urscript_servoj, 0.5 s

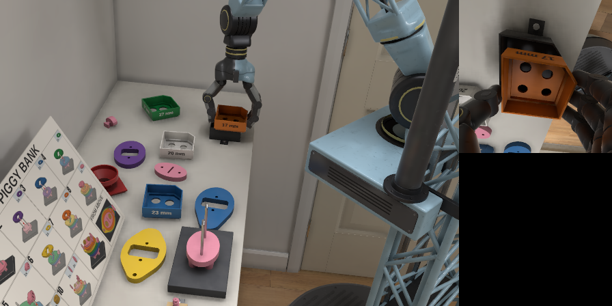R joints -29 31 -23 124 33 38 111, 540 125 73, -13 12 -98, -64 -77 0, 87, tips 0 -56 175, 30 58 178, 0 54 178, -30 50 178. Torso joints 524. Camera -437 1072 866, 59 -58 -56, -66 -75 7
servoj([-0.5149, 0.5450, -0.3989, 2.1694, 0.5721, 0.6649, 1.9317])
rq_move(109)
set_thumb([0.000, -0.056, 0.175])
set_index([0.030, 0.058, 0.178])
set_middle([0.000, 0.054, 0.178])
set_ring([-0.030, 0.050, 0.178])
set_torso([0.524])

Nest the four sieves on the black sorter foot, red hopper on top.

servoj([-0.5134, 0.5472, -0.4050, 2.1478, 0.5637, 0.6831, 1.9384])
rq_move(134)
set_thumb([0.000, -0.034, 0.173])
set_index([0.030, 0.046, 0.178])
set_middle([0.000, 0.044, 0.178])
set_ring([-0.030, 0.035, 0.177])
